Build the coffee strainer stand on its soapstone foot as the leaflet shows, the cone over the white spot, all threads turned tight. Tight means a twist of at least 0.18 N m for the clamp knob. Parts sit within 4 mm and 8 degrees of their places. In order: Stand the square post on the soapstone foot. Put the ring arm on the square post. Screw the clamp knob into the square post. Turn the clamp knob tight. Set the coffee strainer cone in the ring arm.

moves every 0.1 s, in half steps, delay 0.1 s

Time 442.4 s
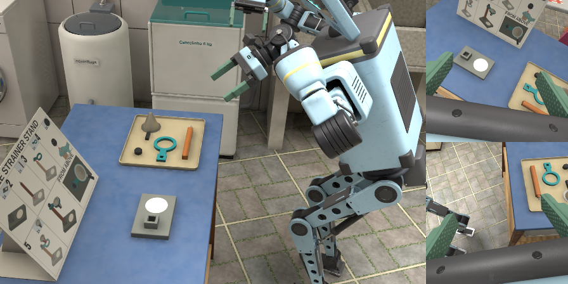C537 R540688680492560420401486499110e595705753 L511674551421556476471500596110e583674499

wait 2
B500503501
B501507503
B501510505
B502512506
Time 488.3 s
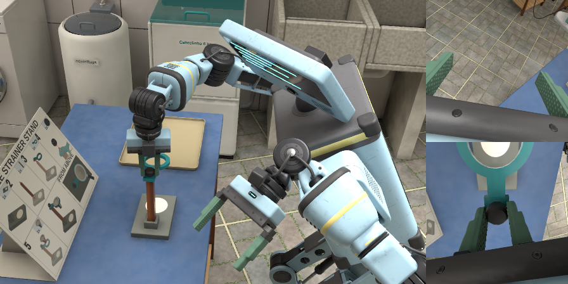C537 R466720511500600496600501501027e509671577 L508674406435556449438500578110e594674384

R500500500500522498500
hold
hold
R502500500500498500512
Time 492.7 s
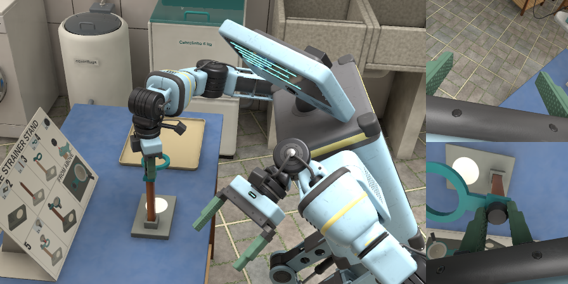C537 R466720511500600496529497404027e506682577 L508674406435556449438500579110e594674384

R500500500501602496500
R500500502501606496500
R500500502499606496500
R500500502499606494500
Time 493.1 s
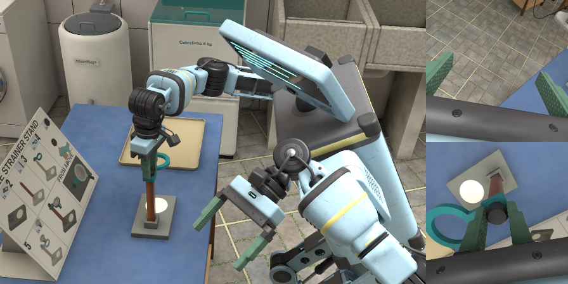C537 R466720511500600496445497416027e506680578 L508674406435556449438500578110e594674384

R500500500501606494500
R502500499501606494500
R502500500501606496500
R502500500499606496500
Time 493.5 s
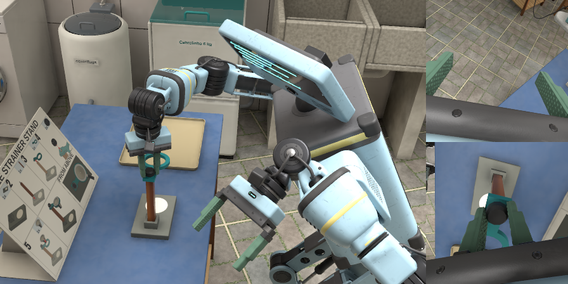C537 R466720511500600496404499472027e506680577 L508674406435556449438500579110e594674384

R500500500499606494500
R500500500499606494500e504488501
R500500500499606494500
R502500500499606496500
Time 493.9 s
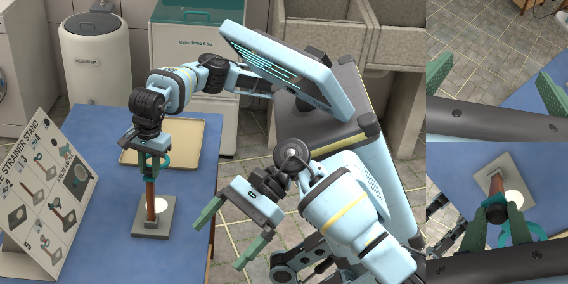C537 R466720511500600496413502549027e506678578 L508674406435556449438500579110e594674384

R502502499499606496500
R500502500499606494500
R500502500499606494500
R500502500499606494500
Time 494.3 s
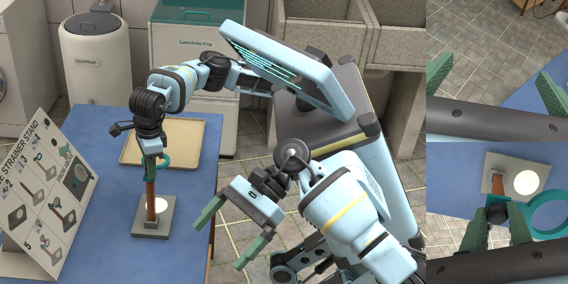C537 R466720511500600496475503597027e507676578 L508674406435556449438500579110e594674384

R500502498499608496500
R500502498499606496500
R500502500499606496500
R500502500499606496500
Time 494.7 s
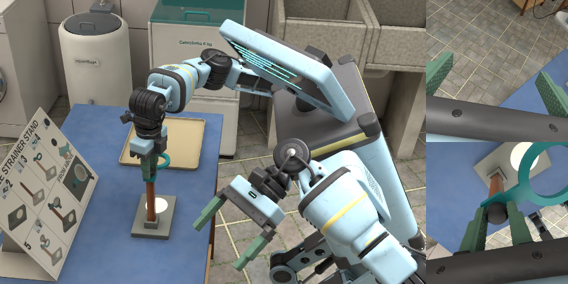C537 R466720511499600497553503585027e507674578 L508674406435556449438500579110e594674384

R500502500499606496500e506482499
R500502500499608496500
R500502500499608494500
R498502500499598494500
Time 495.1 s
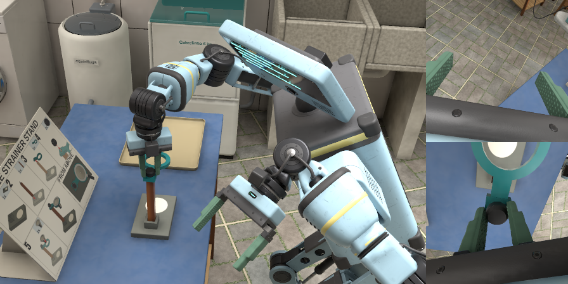C537 R466720511499600496598501520027e509671578 L508674406435556449438500579110e594674384

R500502500501562496500
R500502500500522500500
hold
R500502500
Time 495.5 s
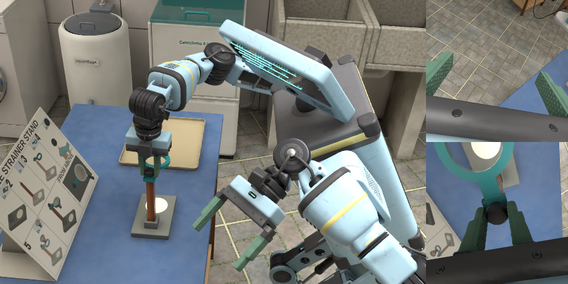C537 R466720511499600497599500483027e509670577 L508674406435556449438500578110e594674384

R500502500500500500511
hold
hold
hold
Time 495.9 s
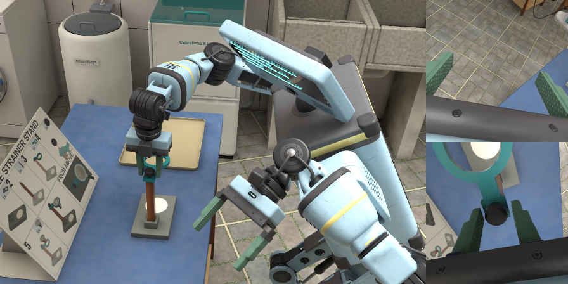C537 R466721511500600497598500483038e509670577 L508674406435556449438500579110e594674384

R500498500500492500500
R500498500500456502500
R500500500501416504500
R500500500501398504500
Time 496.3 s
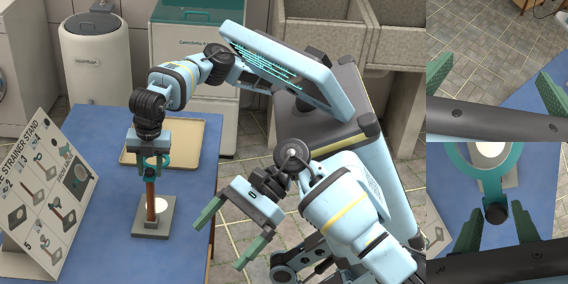C537 R466720511499600496600501505038e509670578 L508674406435556449438500579110e594674384

R500500500501394504500
R500500500501396504500
R500500500501396504500
R500500500501396504500
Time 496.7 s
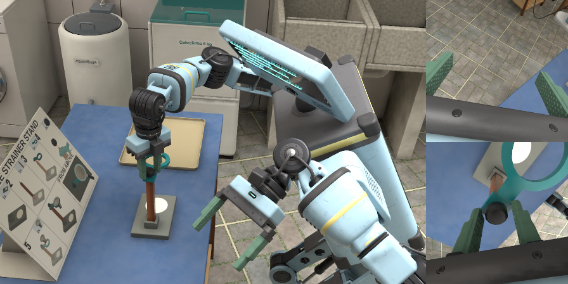C537 R466720511500600497558503581038e508674578 L508674406435556449438500579110e594674384

R498500500499396504500
R500500500499396504500
R500500500501396506500
R500502500501394506500
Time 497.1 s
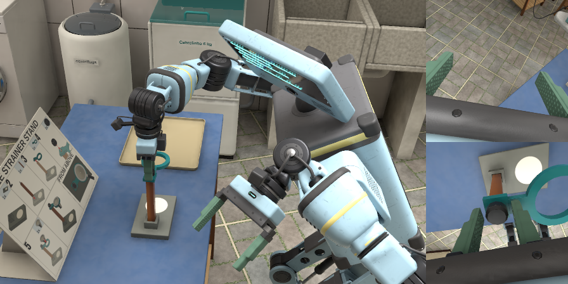C537 R466720511500600496493504600038e507675578 L508674406435556449438500579110e594674384

R500500500501396504500
R500500500501396504500
R500500500499394504500
R500500500499396504500
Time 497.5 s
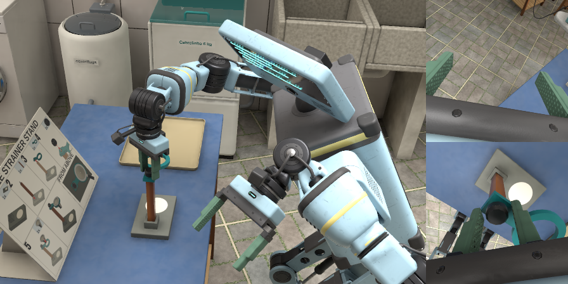C537 R466720511500600496424502565038e507677578 L508674406435556449438500579110e594674384

R500500500501396504500
R500500500501396504500
R500500500501394504500
R500500500501396504500
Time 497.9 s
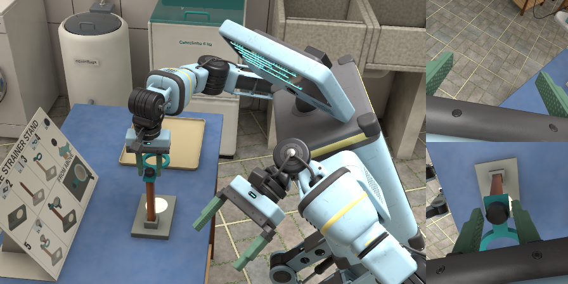C537 R466720511500600497402500481038e506679577 L508674406435556449438500579110e594674384

R500500500499396504500
R500500500499396504500
R500502500501394504500
R500500500501394506500
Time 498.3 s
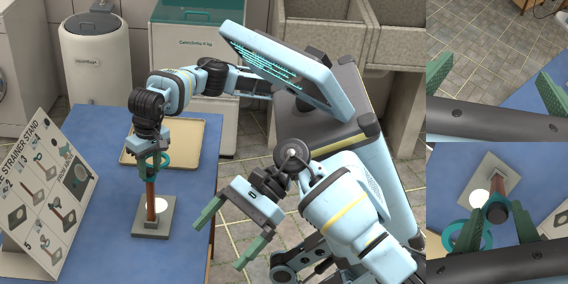C537 R466720511500600496436498423038e506680577 L508674406435556449438500579110e594674384

R500500500499396506500
R500500500501396504500
R500500500501402504500
R500500500500438502500
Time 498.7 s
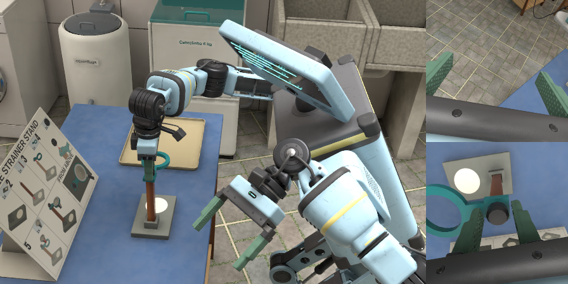C537 R466720511500600497510497401038e506682577 L508674406435556449438500579110e594674384

R500500500500478500500
R500500500
R500500500500500500462
hold
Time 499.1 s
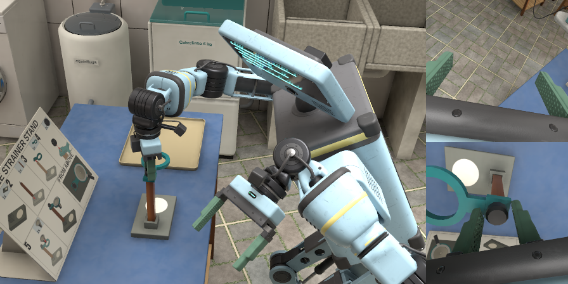C537 R466720511500600496528497404038e506682577 L508674406435556449438500579110e594674384

hold
hold
R500500500500508500500
R500500500500546498500
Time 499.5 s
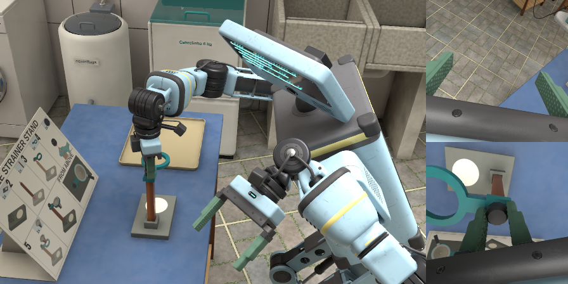C537 R466720511500600496526497404026e506682577 L508674406435556449438500579110e594674384

R500500500501586496500
R500500500501606496500
R500500500501608496500e503490503
R500500500499610496500
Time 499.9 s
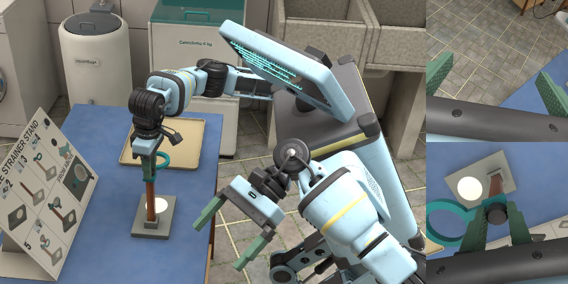C537 R466720511500600497465497406026e506681577 L508674406435556449438500578110e594674384

R500500500499608494500
R500500500499608494500
R500500500499608496500
R502502500499610496500
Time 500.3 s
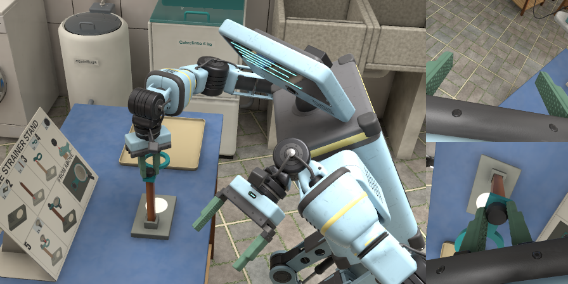C537 R466720511500600496407499462026e506680577 L508674406435556449438500579110e594674384

R500502500499608494500
R500502500499608494500
R500502500499608494500
R502502500499610494500e503488503
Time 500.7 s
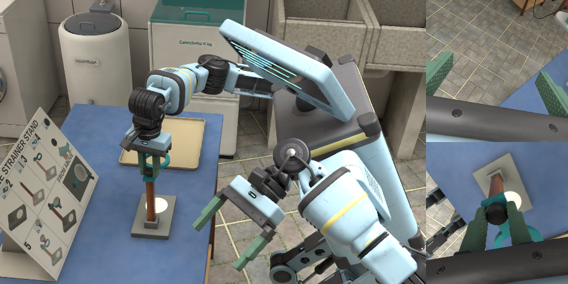C537 R466720511500600496414502551026e506678578 L508674406435556449438500579110e594674384

R502502500499608494500
R500502498499608494500
R500502498499610494500
R500502498499608496500
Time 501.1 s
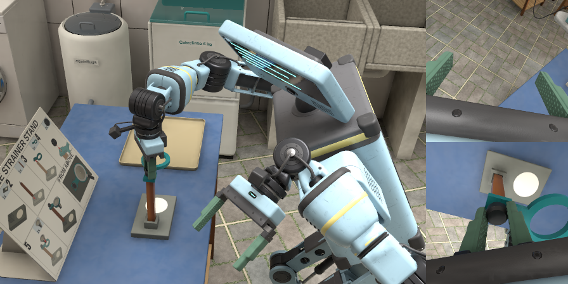C537 R466720511500600497470503595026e507676578 L508674406435556449438500579110e594674384

R500502500499608496500
R500502500499608496500
R500502500499608496500
R500502500499610496500
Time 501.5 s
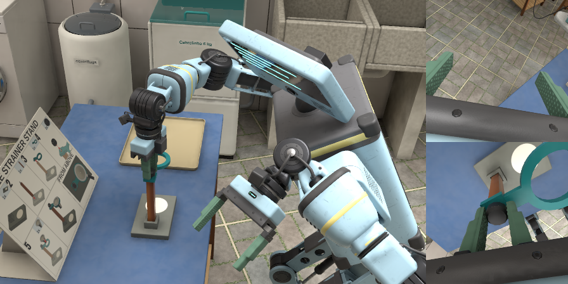C537 R466720511499600497549503587026e507675578 L508674406435556449438500578110e594674384

R500502500499602496500
R500502500499566496500
hold
R500502500500506500500
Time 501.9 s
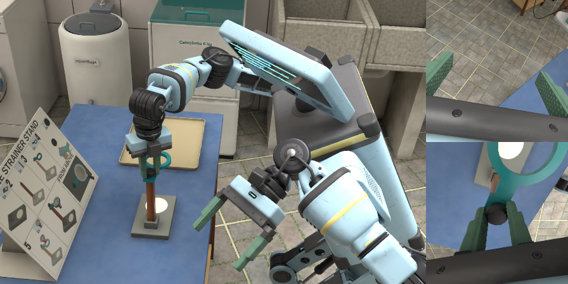C537 R466720511500600496589502546026e508673578 L508674406435556449438500578110e594674384

hold
hold
R498502501500502500521
hold
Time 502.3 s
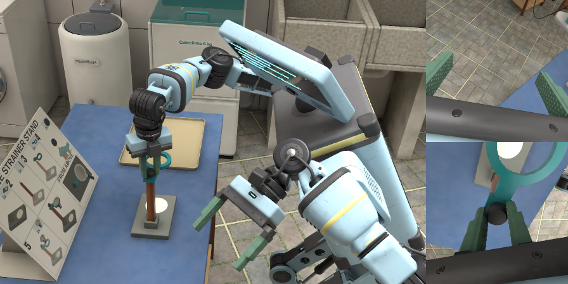C537 R467720511499600497589502546026e508673578 L508674406435556449438500579110e594674384

hold
hold
hold
hold
R500472500
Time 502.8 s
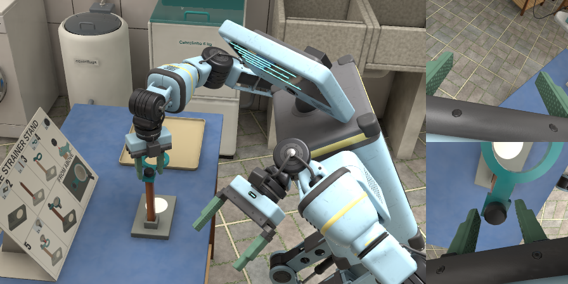C537 R466721511499600497589502545047e508673578 L508674406435556449438500579110e594674384

R501446504502498500500
R498444526510496502500
R491460555519494505489
R484484587529492509500
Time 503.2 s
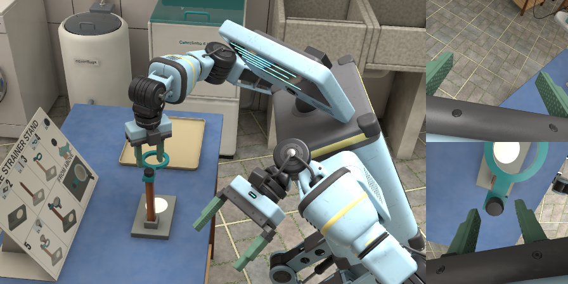C537 R466711515498600502588501547047e510669577 L508674406435556449438500578110e594674384

R484510605535490510500
R482524613534492512500
R480528612532494514500e504484561
R482532611532496514500
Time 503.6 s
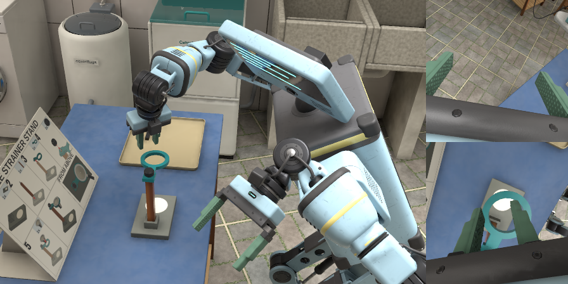C537 R462713538489596525585496552036e510665586 L508674406435556449438500579110e594674384

R483534609532498514500
R481536607529500515500
R482538605525504514500
R484540605524510514500
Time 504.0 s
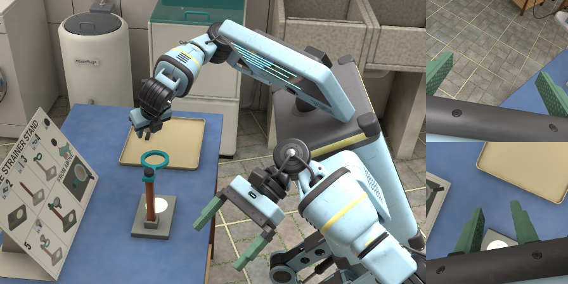C537 R458721562479586546585493552036e511663599 L508674406435556449438500579110e594674384

R486542606524514514500
R486542604522516513500
R487544602520520511500
R487546602518524510500e498524526
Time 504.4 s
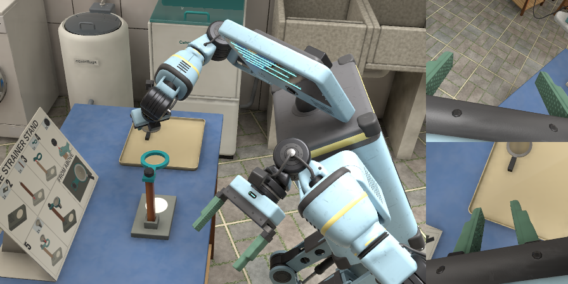C537 R455730585477575562591494541036e512666609 L508674406435556449438500579110e594674384

R489550600516526510500e499522522
R491550599514530509500e495530519
R492554597515532508500
R493558593513534505500
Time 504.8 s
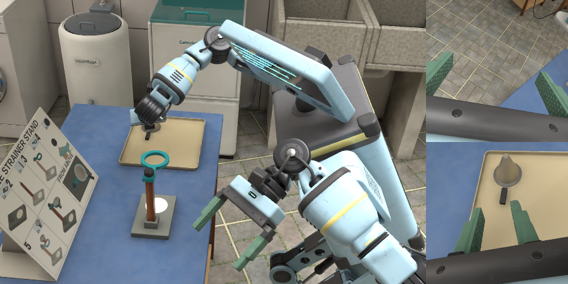C537 R453741607487566574598497520036e512672614 L508674406435556449438500579110e594674384

R495560583514534503500
R498556563512530503500
R499550541508522502500
R500530518504512501500
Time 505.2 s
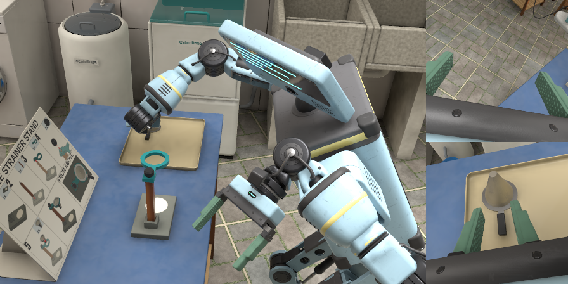C537 R452755624505558581600499494036e508687614 L508674406435556449438500579110e594674384

hold
R500500500
R500500500
R500502500
R499516504
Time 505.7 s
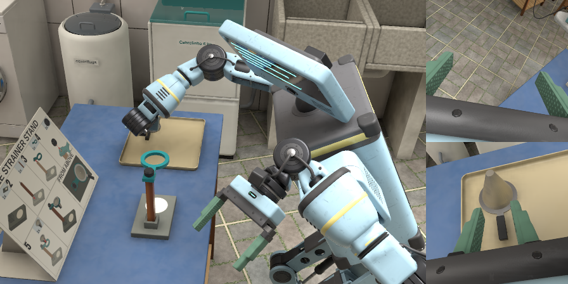C537 R452756624506557582600499493036e508688614 L508674406435556449438500579110e594674384

R500534508502498500500
R501542506
R499540504
R500534502e498528500
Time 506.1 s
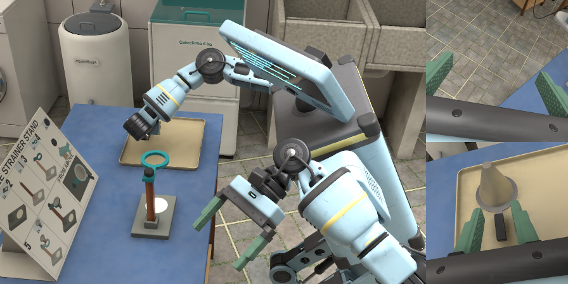C537 R452762626506557582600499494036e507692614 L508674406435556449438500579110e594674384

R500524500e501530506
R500512500e501516504
hold
hold
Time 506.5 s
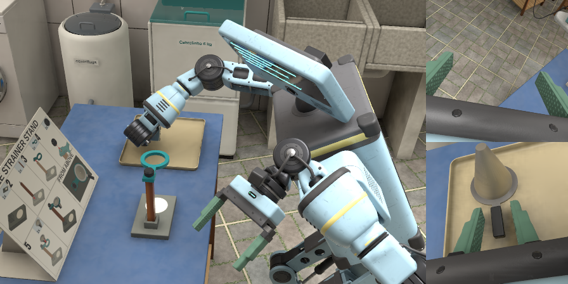C537 R452768626506557582600499494036e507697614 L508674406435556449438500579110e594674384

R500500500500500502464
R500500500
hold
hold
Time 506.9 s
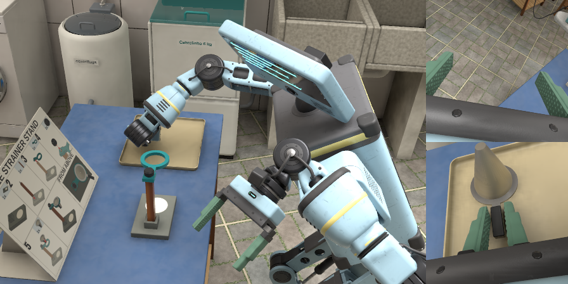C537 R452768626505557582600500494014e507697614 L508674406435556449438500579110e594674384

hold
hold
R500474500
R500448500
R499446498494494509500
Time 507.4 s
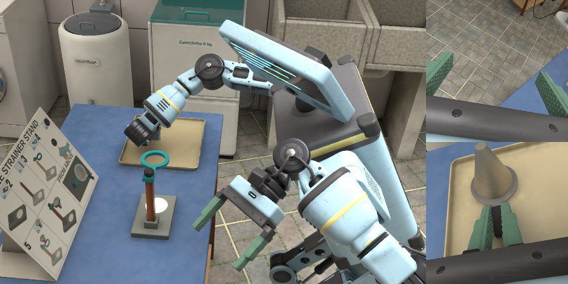C537 R452765626505557582600500494013e507695615 L508674406435556449438500579110e594674384

R497458495486486517500
R496462491480482522500
R497462487479480522500
R497464485477480521500
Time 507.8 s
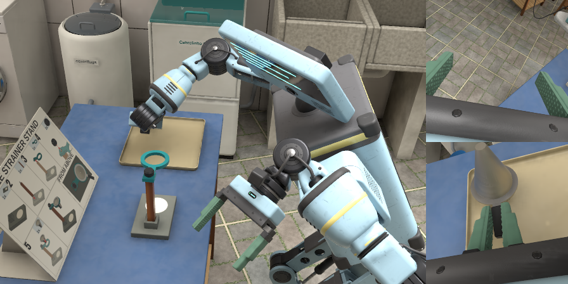C537 R452754624489565575599513504013e514683627 L508674406435556449438500579110e594674384

R498464481477480521500e542486565
R501464480477478519500
R501464480475478519500
R501462478473478518500
